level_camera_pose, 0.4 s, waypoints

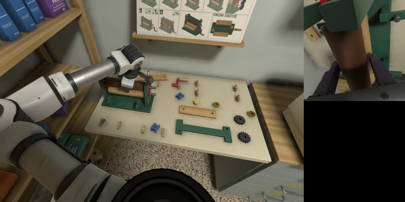R -109 484 511, -20 91 37, -17 34 -92, 54. Base. Head 10 50. Camera 604, 0 76 65, 100 0 0
R473621378480591537483534408054 B500500500 E500500

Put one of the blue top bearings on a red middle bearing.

R473619377481591537483534408059 E499500
